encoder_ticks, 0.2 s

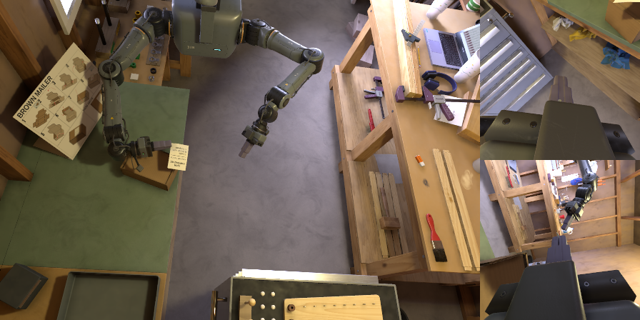R joints 82 34 -93 49 0 87 -8, 643 -143 1017, -21 98 0, 1 0 100, 0. L joints 111 50 -105 97 -38 -1 79, 679 177 1022, 66 -45 -61, -73 -57 -37, 0. Torso joints 274. Base. Camera 1286 -33 2238, -43 14 -89, 2 99 15
2986,2436,995,2608,2052,3039,1952,0,3305,2611,850,3147,1619,2038,2951,0,274,0,0,2048

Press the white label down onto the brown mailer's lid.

2986,2436,995,2607,2052,3041,1952,0,3305,2612,850,3149,1620,2036,2951,0,274,14,25,1988
